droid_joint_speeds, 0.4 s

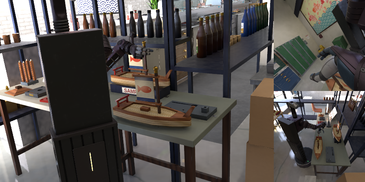R joints 47 -8 62 130 48 76 -53, 99 -427 369, -64 -74 -19, -76 65 7, 55, tips 12 6 104, 20 73 105, 5 73 105, -8 34 55, -18 33 50. Torso joints 702. Base. Camera -1219 198 629, 88 -36 -30, -40 -91 -8

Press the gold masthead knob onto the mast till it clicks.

[-0.03, 0.04, -0.07, -0.05, 0.00, 0.08, -0.04, 0.32, 0.000, 0.000, 0.000, 0.000, 0.000, 0.000, 0.000, 0.000, 0.000, 0.000, 0.000, 0.000, 0.000, 0.000, 0.000, 0.002, 0.000, 0.000, 0.000]
